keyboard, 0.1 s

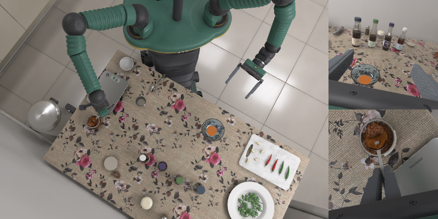R -339 1361 282, -14 99 -9, -54 0 84, 8. L 360 1204 372, -62 26 -74, -76 1 65, 110. Base. Camera 2224, 0 98 22, 100 0 0

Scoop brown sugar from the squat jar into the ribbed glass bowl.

R> d3 r2 w2 k1 j2 x8
